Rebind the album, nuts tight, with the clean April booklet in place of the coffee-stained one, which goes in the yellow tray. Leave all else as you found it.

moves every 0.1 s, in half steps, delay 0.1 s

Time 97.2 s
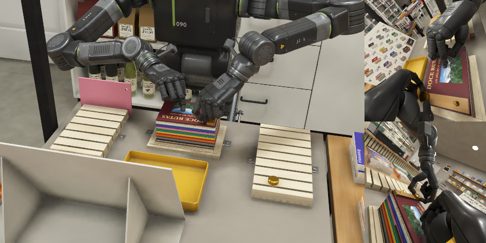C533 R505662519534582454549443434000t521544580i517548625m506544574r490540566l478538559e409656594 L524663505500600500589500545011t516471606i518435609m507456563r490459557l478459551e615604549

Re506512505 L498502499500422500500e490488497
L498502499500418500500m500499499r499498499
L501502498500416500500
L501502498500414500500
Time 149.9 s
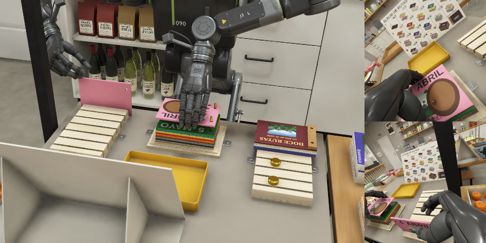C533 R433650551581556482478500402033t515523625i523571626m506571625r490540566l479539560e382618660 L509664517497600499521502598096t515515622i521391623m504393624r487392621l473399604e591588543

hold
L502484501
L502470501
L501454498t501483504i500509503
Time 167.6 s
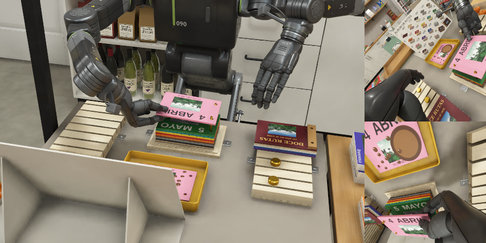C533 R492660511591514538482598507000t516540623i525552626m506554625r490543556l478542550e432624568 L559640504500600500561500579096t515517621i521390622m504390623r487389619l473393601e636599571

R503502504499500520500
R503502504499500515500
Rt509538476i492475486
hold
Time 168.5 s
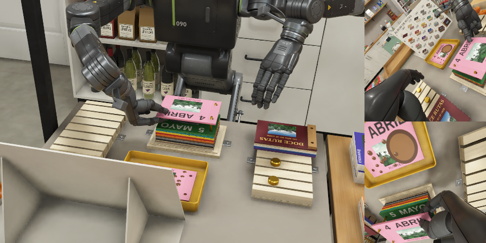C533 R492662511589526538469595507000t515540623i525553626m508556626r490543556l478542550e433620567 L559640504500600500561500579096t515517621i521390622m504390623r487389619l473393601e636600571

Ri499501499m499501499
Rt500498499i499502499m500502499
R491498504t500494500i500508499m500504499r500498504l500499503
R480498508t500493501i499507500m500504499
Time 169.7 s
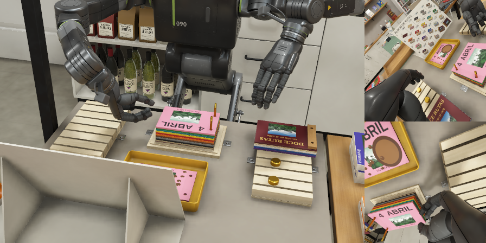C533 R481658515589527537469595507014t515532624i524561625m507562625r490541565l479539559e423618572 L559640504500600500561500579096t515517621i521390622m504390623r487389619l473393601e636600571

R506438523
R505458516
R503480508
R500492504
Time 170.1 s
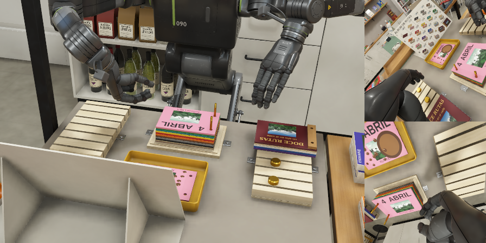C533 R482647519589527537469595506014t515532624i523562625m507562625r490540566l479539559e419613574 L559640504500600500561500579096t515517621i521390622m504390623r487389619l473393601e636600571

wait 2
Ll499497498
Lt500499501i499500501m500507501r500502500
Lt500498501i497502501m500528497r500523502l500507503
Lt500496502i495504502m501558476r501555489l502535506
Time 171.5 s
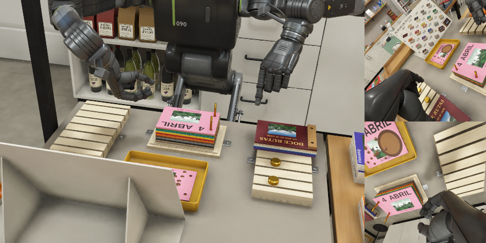C533 R482646519589527538469595507014t515532624i523562625m507562625r490540566l479539559e419613574 L559640504500600500561500579071t515512623i515397625m506456574r490460570l478462562e636600571

Rt500467502i498535501m499483468 Ll501500499
Rt501463498i495535497m500489460 Lr500500499
Rt500473496i494523496m501498469
Ri494509497m501500484
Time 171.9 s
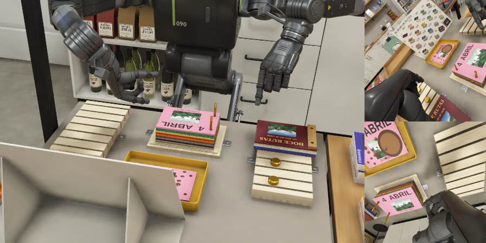C533 R482646519589527538469595507053t515501626i521596627m505544592r490540566l479539559e419613574 L559640504500600500561500579071t515512623i515397625m506456574r490460567l479461560e636600571

Rm500499493
hold
R499498502498498499500 L501498503t500499501i500499500
R506496501493496501500i500501500 L511502501501496503500
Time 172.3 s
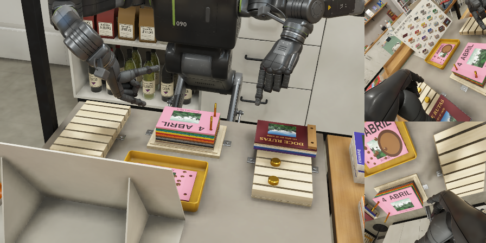C533 R482646519589527538469595507071t515488623i515605624m506543575r490540566l479539559e419613574 L559640504500600500561500579071t515512623i515397625m506456574r490460566l479461560e636600571

R516494499487494504500t501500500 L528510499503492508500t500498501i499503501
R535492498473488509500 L554520496508484515500i500501500
R551490497461482514500e513468497 L578530493511478522500t500497501i500502501m500500499r500500499l500500499
R565488495451476517500 L597540491511472526500i500501500m501500500r501500500l500501500
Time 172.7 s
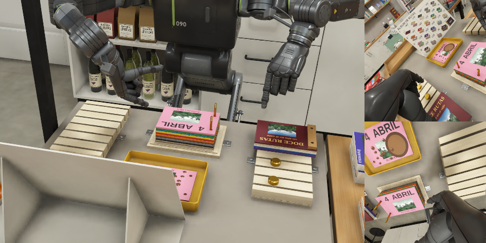C533 R485646519586532539466594496071t515488623i515604624m506543575r490540566l479539559e420611574 L564643503495600502556501583068t515510624i515399625m506456574r490460566l479461560e639603574

R573486495445474519500 L607546492512468529500t500493501i500505500m500500501l500500501
R574488495445474519500 L610546491514468530500t500488500i500511500m500500501l500500501
R573486495443474518500 L606546491514468530500t500489500i500511500r499500500
R572488496443474518500 L591550493511472526500t500491499i500503499
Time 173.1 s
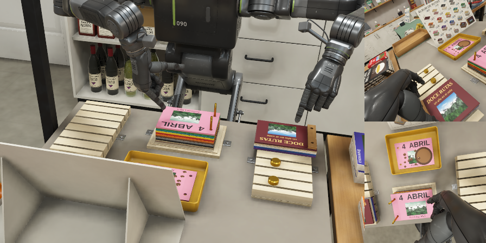C533 R499645517573557537459581458071t515488623i515604624m506543575r490540566l479539559e424604573 L584652501474596508538502593056t515502625i515406626m506456574r491460566l479461560e647614586

R572488496443474518500 L573554495510476521500t500496500i500504500
R573488497443474518500 L541548499505486512500t500499500i500502500
R573488497443474518500t500501501i500501500 L513536500t500499500i500503500m500500499r500500499l501500499
R575490498443474518500t499500500 L499518502t500498500m500500499r501500500l501500500
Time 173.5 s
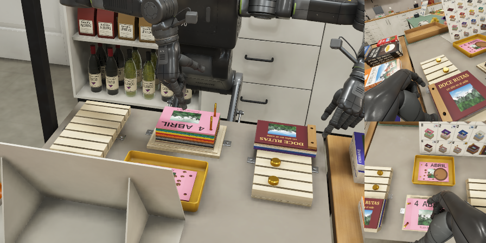C533 R513644515559578523461552424071t515488623i515604624m506543575r490540566l479539559e430597571 L599662500459591510522500597044t515494624i515413625m506456574r490460566l478461560e649618593

R577494499445476519500t500505501i500497501e556464493 Lt500499500i500501500l500500499
R586508499448476518500t500504501i500499500m500500499e571474489 Lt500499500i500502500r500500499l500500499
R596526497454478515500t500506502i500498501m500500498r500500499l500500499e580488485 Lt500499500i500501500m500500501r499500500l501500500
R594546497469486509500t500505501i500494501m501500500r500501500l500501500e582532472 Ll500500501
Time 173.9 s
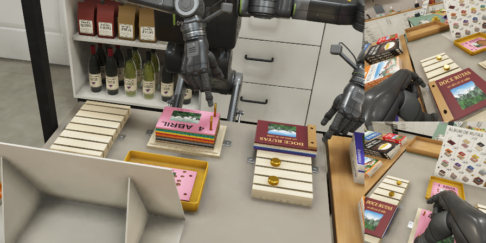C533 R528644513545589501472515405067t515491624i515603625m506543575r490540566l479539559e441591570 L599665500459591509522500598042t515493624i515415625m506456574r491460566l479461559e649619593

R586562495484494505500t500509500i500489501r500500501e576572467 Li500499500r500500501
R571570494t500509499i500487500m500500501r500500501l500500501e566598469
R554568496498500499500t500509499i500490499e548602477 L496496503
R531554500t499500500i500499500r500500499e529580488
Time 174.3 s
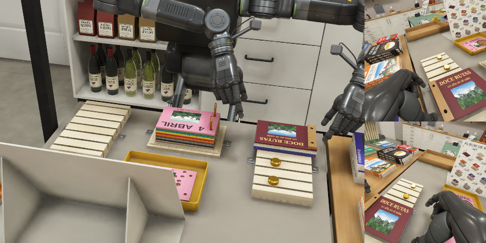C533 R544654512541591491478500402054t515499625i515594626m507543574r490540566l479539559e456602564 L599665500459591509522500598042t515492624i515415625m506456574r490460566l478461560e649618593

R513538502t500503500i500497500m500500499l501500499e516550495
R504516502t500502500l501500500e510522498
R499506502l500500499e505512498
Rm500500499r500500499
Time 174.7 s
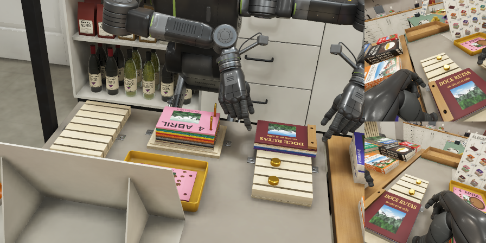C533 R550664511541591491478500402046t515504624i515587625m506543574r490540566l479539559e459613562 L599665500459591509522500598042t515492624i515414625m506456574r490460566l478461560e649618593

Rt500502500m500500501r500500501l500500501
Rr500500501l500500501
hold
hold
L496496503
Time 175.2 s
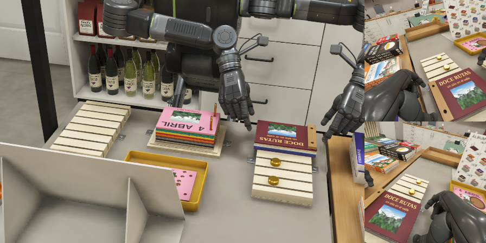C533 R550664511541591491478500402042t515508624i515585625m506543574r490540566l478539560e459614562 L599665500459591509522500598042t515492624i515414625m506456574r490460566l478461560e649619593

hold
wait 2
R499504502 L498504504
R499514502e504524500 L498514504
R500530500e504548500 L496530503
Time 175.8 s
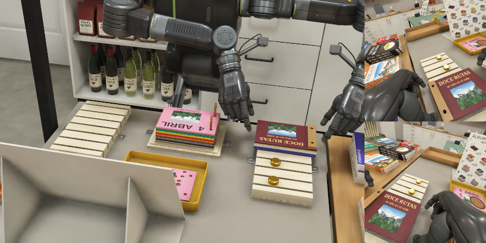C533 R550665511541591491478500402042t515508624i515585625m506543574r490540566l478539560e459614562 L598665500459591509522500598042t515492624i515414625m506456574r490460566l478461560e649619593

R501540498e506562501 L496540500
R504544497e508562502 L495544502
R506538496e513546502 L493538501500498500500
R512524499 L487522504
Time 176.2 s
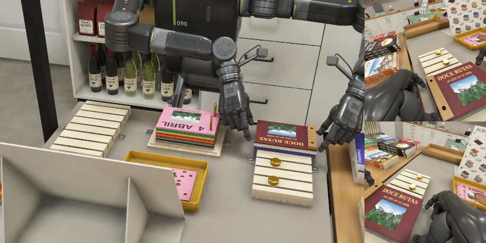C533 R551673510541591491478500402042t515508624i515585625m506543574r490540566l478539560e460624562 L598674500459591509522500598042t515492624i515414625m506456574r490460566l478461560e649619592

R516508499 L483506507
R516498499 L483496507
R512498499 L486496506
L487498504
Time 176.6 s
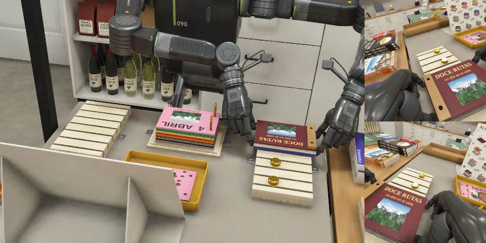C533 R553676509541591491478500402042t513507624i514585625m506543574r490540566l478539560e463627562 L596676500459591509521500598042t513492624i514414625m506456574r490460566l478461560e649619591

Ri501501500
Ri502502501 L489498503
Rt504502500 Lt505500500
R507498504i503502501 Li503501501
R507492504t505502500 L489492503
R507484504 L491484504t506500501i504501501
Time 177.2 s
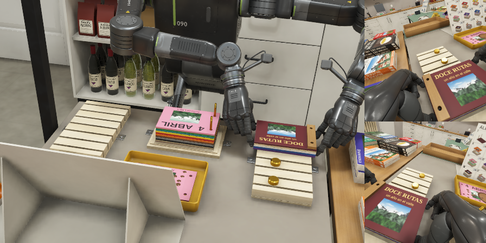C533 R554676509540591491478500403042t511507624i513585626m506543574r490540566l478539560e463627562 L596676500459591508520500598042t512492624i513414625m506456574r490460566l478461560e649619591

R507466504t506502501i504501500 L491466504
R506444505 L490446506t507501500i505502500
R504428506t507501501i504500500 L483428507t504499500i503501500m500500499r500500499l501500499
R496418507 L476420508t503499500i502500500
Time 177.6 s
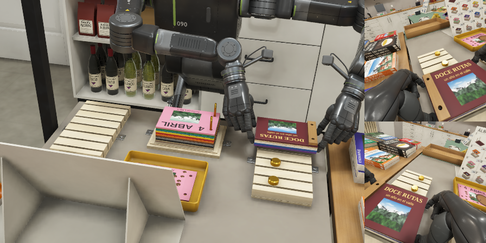C533 R553673509540591491477500403041t511509624i514587625m506543574r490540566l478539560e463624562 L596672500459591509520500598041t513491625i514414625m506456574r490460566l478461560e649619592

R479422510t508500500 L459424510i501502500m500500498r500500498
R454436515t508500500i503499500 L435436514t503499500l500500499
R430454518t509499500 L410454517
R414472519i503498501 L395470520
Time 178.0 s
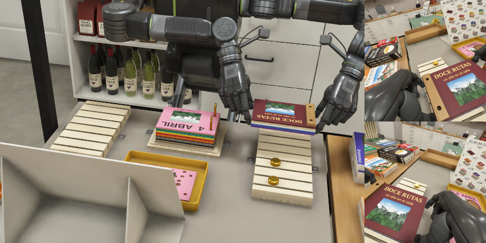C533 R548657510540591490477500403041t512509624i515587625m506543574r490540566l478539560e457617562 L590658501459591508520500598041t511491624i512413625m506456573r490460565l479461559e649618592

R409482520t510500501 L390482522
R408488522i503498501 L390486522499504502500t505500501e483476455
R409488523e412506527 L390488522e477468452
R408488522t504501500i501499500m500500499r500500499l501500499 L389488524
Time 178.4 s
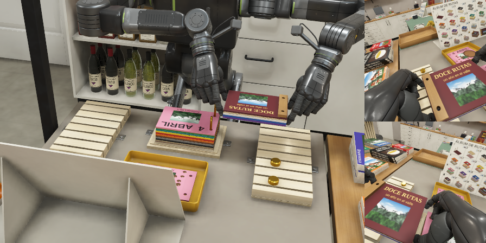C533 R529654513540591490477499403042t514508625i515586626m506543574r490540566l478539560e439615565 L571654504460591509521500598041t510491624i512413625m506456572r490460564l479461558e646614585

R408490522t502501500i500499500 L388488526t505500500
R406486521t501501500m500500498r500500498 L389488524
R410490521i501500500l500500499 L392490523
R413494521 L399492522
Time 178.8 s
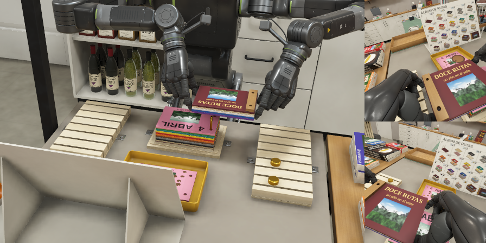C533 R510653517540591490477500403041t512508625i513586625m506543573r490540565l479539559e421616573 L552653508460591509521500598041t510491624i512413625m506456572r490460564l479461558e640608574

R425498520 L409496520e451472443
R437502517 L424502517e457476453
R455504513 L441506515e461482462
R470506510 L456506511501502503500
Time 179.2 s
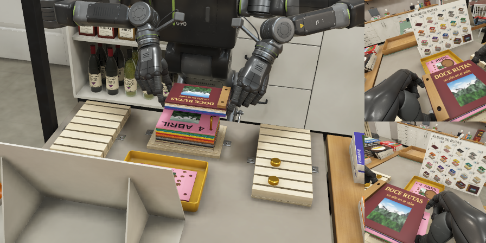C533 R493653520541591490477500403041t511509625i513586625m506543572r490540564l479539558e408617583 L535653511460591509521500598041t510491624i512414625m506456572r490460564l479461558e632603564

R486500506 L470500510
R497496505 L483496507
hold
hold
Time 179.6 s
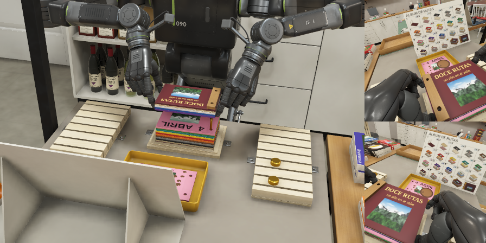C533 R488654521540591491477500403041t511509624i513586625m506543572r490540564l479539558e404618587 L530654512459591509521500598041t511491624i512414625m506456572r490460564l479461558e628602561

R507496504499500497500
L491496504
hold
hold
R508498502 L495498504
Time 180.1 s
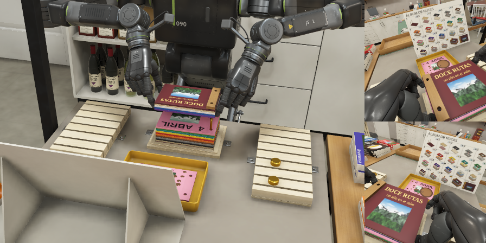C533 R488654521541591491477500403041t510509624i513586625m506543572r490540564l479539558e404618587 L530654512459591509521500598041t510491624i512414625m506456572r490460564l479461558e628602561

R511500501498496499500 L497500505
hold
hold
hold
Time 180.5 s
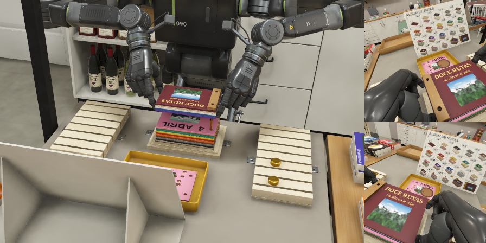C533 R489655521540591491477500403041t510509624i513586625m506543572r490540564l479539558e404618586 L530655512459591509521500598041t511491624i512414625m506456572r490460564l479461558e629602561

R507500504 L493500505
R507506504 L493506505
R507512504 L493512505
R507514504 L493514505
R507514504 L493514505
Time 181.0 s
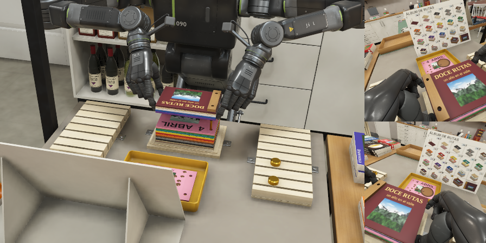C533 R489657521540591491477500403041t510509624i513586625m506543572r490540564l479539558e404619586 L530657512459591509521500598041t511491624i512414625m506456572r490460564l479461558e629603561

R507514504 L493514505
R507514504 L493514505
R507514504 L493514505
R507514504 L493514505
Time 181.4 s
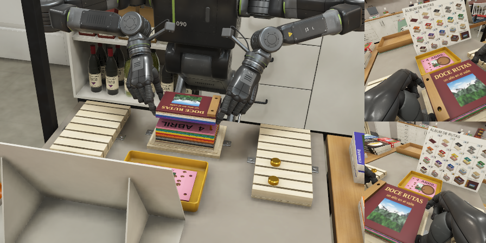C533 R489661521540591491477500403041t510509624i513586625m506543572r490540564l479539558e404622586 L530661512459591509521500598041t511491624i512414625m506456572r490460564l479461558e629605560

R507514504 L493514505
R505514503 L491514504
R505514503 L491512504
R505512503 L491510504
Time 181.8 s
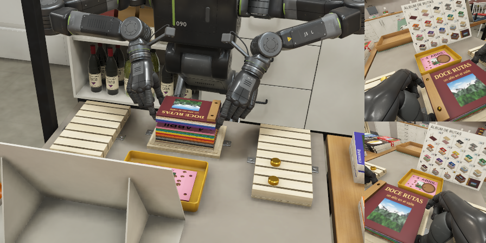C533 R489664521540591491477500403041t510509624i513586625m506543572r490540564l479539558e404624587 L531664512459591509521500598041t511491624i512414625m506456572r490460564l479461558e629606560

R507508504 L493508505
hold
hold
hold
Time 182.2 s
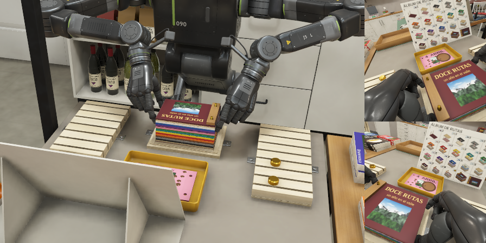C533 R489667521540591491477500403041t511509624i513586625m506543572r490540564l479539558e404625587 L530666512459591509521500598041t511491624i512414625m506456572r490460564l479461558e628608559

R498496504 L501498503
R490492506t504499500 L509492500t504501501i502501501m500500501r500500501
R480474508t504498500i502501500m500500501r500500501l500500501 L519474498t503502501i502499501l500500501
R476454508t502497500i501502500m500500502r500500502 L524452497t502503500i501498500m500500502r500500501e518480523
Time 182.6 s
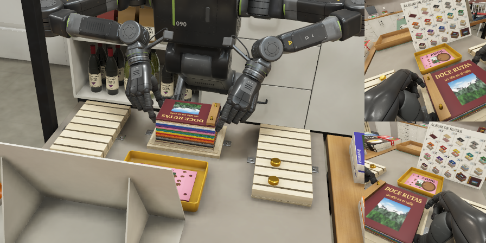C533 R488666522541591491478500402041t514508625i515586625m506543572r490540564l479539558e403625588 L532666512459591510522500598042t514492625i514414625m506456573r490460565l479461558e629608560

R476438508i500502500l500500501 L522436496r500500501
R480434508 L517434498
R486448506 L512448499
R490464502 L507464499
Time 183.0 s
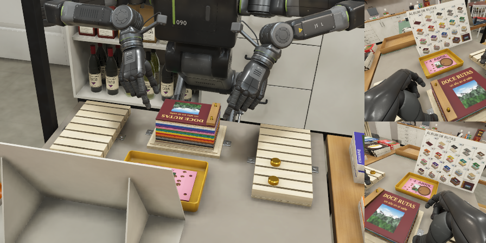C533 R484655523541591490478500402045t515506625i515588625m506543574r490540566l479539559e400619591 L536654511458590509522500598045t515494624i515412625m506456574r490460566l478461559e632604564

R495482502
L501492503
hold
hold
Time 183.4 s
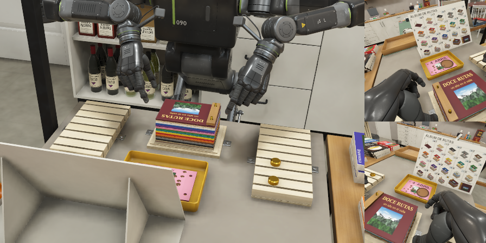C533 R483651523541591491478500402045t515506625i515588625m506543574r490540566l479539559e400617592 L537652511459591510522500598045t515494624i515412625m506456574r490460566l478461559e633603566

hold
Rt505502500i500504500m500500501
Rt530519499i502515497m499499515r500499505l500500501
Rt552544487i506537487m498529545r498507532l500499513
Rt549566469i508543479m498582543r494547553l493522540
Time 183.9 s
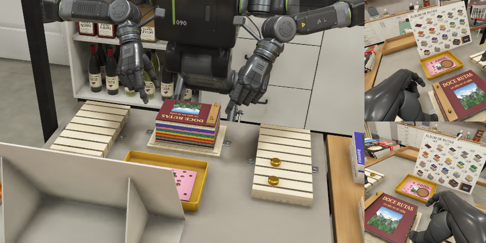C533 R483651523541591491478500402040t535516625i516598624m505542585r490539570l479539560e400617592 L537651511459591510522500598045t515494624i515412625m506456574r490460566l478461559e633603566

Rt518574455i509531481m499601513r490592533l481565537
Rt487558461i506516488m500574485r491591500l481577513
Rt483529480i503509492m501531482r500553481l487559486
Rt491507497i500501499m500507495l497523485
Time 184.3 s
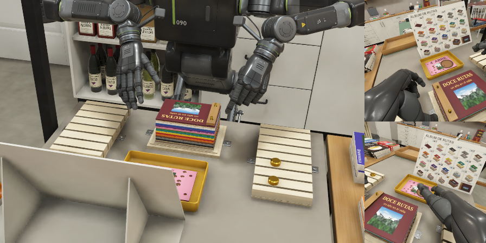C533 R483652523541591491478500402029t565597578i526639602m504644610r480632609l460607598e400617592 L537651511459591510522500598045t515494624i515412625m506456574r490460566l478461559e633603566

Rt498492507i494479517m499479513r503494504l500505495
Rt493479513i491446528m499431515r503455517l502481511
Rt482467511i492421521m501404481r506414497l511439510
Rt470458500i498431506m503426454r506416459l517424481
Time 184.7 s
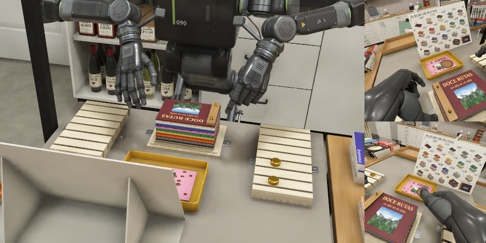C533 R483652523541591491478500402000t555587587i518604625m503597625r485608618l461607597e400617592 L537651511459591510522500598045t515494624i515412625m506456574r490460566l478461559e633603566

Rt472465493i501461497m502467456r504452449l513445462
R499496502t481477492r502488467l509482463
Rt492491496i500496499m500499493r501499489l503498483
Rt498496498i500495499m500500497r500500496
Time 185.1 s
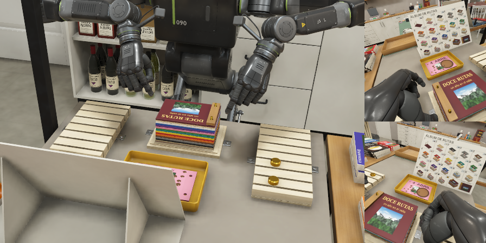C533 R483651523541591491478500402000t524547582i517551625m506543577r490540569l477539563e400617592 L537651511459591510522500598045t515494624i515412625m506456574r490460566l478461559e633603566

Rt498498499i500498499 Lt500501500i500499500
Rl500500499 Lt500504501i500494501
Lt500511500i500488500
Ri500498500 Lt500514499i500486499
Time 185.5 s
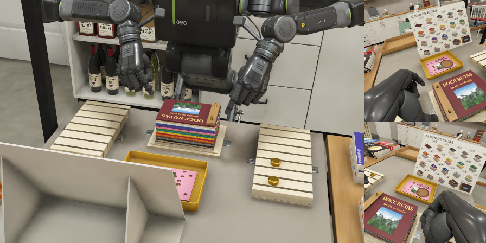C533 R483651523541591491478500402000t522544581i517548624m506544574r490540566l478538560e400617592 L537651511459591510522500598048t515496625i515410625m506456574r490460566l478461559e633603566

Lt500513498i500489498
Ri500499500
Ri500501501
hold
hold
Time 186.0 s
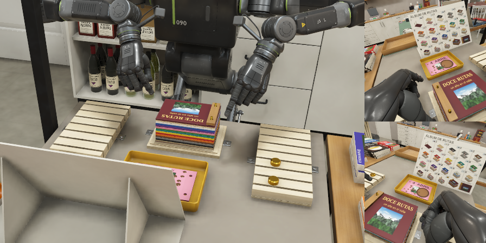C533 R483651523541591491478500402000t521544581i517547624m506543574r490540566l477539560e400617592 L537651511459591510522500598072t515512623i515395624m506456574r490460566l478461559e633603566

R504498502496496503500 L502496496499496497500t500499500i500501500
R511498501491490504500 L506496492500488496500t500495502i500503501
R521498502480480508500 L514494485503478490500t500493502
R529500501473472513500 L520492479505468487500t500493501m500500499r500500499
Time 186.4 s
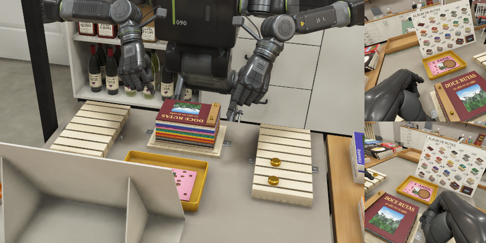C533 R484651523540591489483495402000t521544580i518546624m506543574r490540566l477539560e400617591 L538651509460591508517499599067t515510624i515399625m506456574r490460566l478461559e633603565

R534500499467464517500 L526490471505460482500t500494500i500504500m500500499r500499500e473470479
R537498499464460517500 L532490465506452480500t500494500i500506500m501500500e464464475
R538500500462460517500e502510496 L534490461506450479500i500509500m500500501r500500501
R538500501462460517500 L534488461507448477500t500495500i500506499
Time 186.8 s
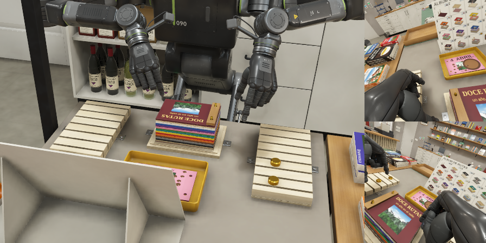C533 R490652522534592479505476403000t521544580i518546624m506543574r490540566l477539560e400619591 L543650504468595502493495600057t515502624i515404627m506456574r490459566l478461559e628598562

R539498502462458517500 L534488461507448477500t500492495i500508491
R538502501462458517500 L534492461507448477500t500489488i500510485
R535510498465464516500 L534494461507448477500t500488483i501510483
R534518495471470512500 L534498459507448477500t500491487i501509490
